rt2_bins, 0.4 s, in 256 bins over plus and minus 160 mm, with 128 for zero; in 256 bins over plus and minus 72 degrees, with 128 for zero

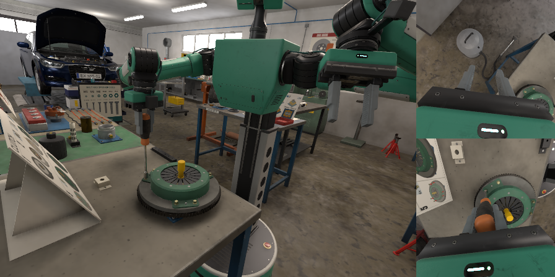R 582 -65 238, 0 -1 -100, -100 -4 0, 29. L 502 456 384, 43 21 -88, 42 -91 0, 45. Base. Camera 948 489 445, -74 -59 -33, -64 76 9

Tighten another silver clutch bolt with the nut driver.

0 128 128 134 128 128 136 254 128 128 128 128 128 128 150 128 128 128
